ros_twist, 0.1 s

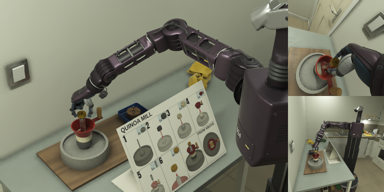R 536 -435 200, -2 0 -100, 98 -21 -2, 23, tips 12 14 104, 12 64 105, 6 36 60, -8 35 53, -18 33 47. Base. Camera 577 884 1175, -16 -81 -57, -98 19 1

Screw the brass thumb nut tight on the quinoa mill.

twist: {linear: {x: 0.005, y: -0.008, z: 0.003}, angular: {x: -0.04, y: -0.04, z: 1.24}}
gripper: {position: 0.023}
thumb: {thumb_x: 0.000, thumb_y: 0.000, thumb_z: 0.000}
index: {index_x: 0.000, index_y: 0.000, index_z: 0.000}
middle: {middle_x: 0.000, middle_y: 0.000, middle_z: 0.000}
ring: {ring_x: 0.000, ring_y: 0.000, ring_z: 0.000}
little: {little_x: 0.000, little_y: 0.000, little_z: 0.000}
cmd_vel: {linear: {x: 0.000, y: 0.000}, angular: {z: 0.00}}
